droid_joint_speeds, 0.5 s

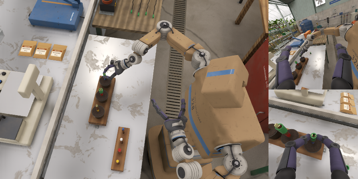R joints 84 62 -82 108 -49 -37 -150, 565 -369 159, 78 0 -62, 0 -100 0, 12, tips 0 -14 146, 0 14 146. L joints 79 35 -33 134 -48 5 -171, 279 -12 462, 4 -100 -7, -97 -2 -25, 126, tips 0 75 146, 0 -74 147. Torso joints 459. Base. Camera 520 392 1387, -9 -46 -88, -99 12 4

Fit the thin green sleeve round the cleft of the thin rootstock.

[0.00, 0.00, 0.00, 0.00, 0.00, 0.00, 0.00, 0.85, 0.000, -0.029, 0.008, 0.000, 0.038, 0.012, 0.00, 0.00, 0.00, 0.00, 0.00, 0.00, 0.00, 0.00, 0.000, 0.000, 0.000, 0.000, 0.000, 0.000, 0.000, 0.000, 0.000, 0.000]
